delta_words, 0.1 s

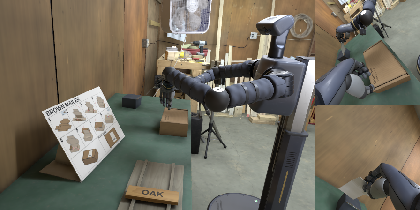R 17 371 1546, -78 54 31, -53 -84 11, 0, tips 16 41 123, 22 51 125, 4 51 125, -12 45 120, -28 48 109. L 89 410 1229, 0 100 -2, -2 -2 -100, 25, tips 15 -26 124, 21 -67 125, 4 -67 125, -13 -68 122, -28 -69 109. Base. Camera 579, 2 31 95, 100 -6 0

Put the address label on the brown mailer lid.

R right 30 near 45 ccw 2 tipright 1t502517493i499489495m499495497r500499500l500500500 L right 0t500500499i500500500m500500500r500501500l500500500 B500500500
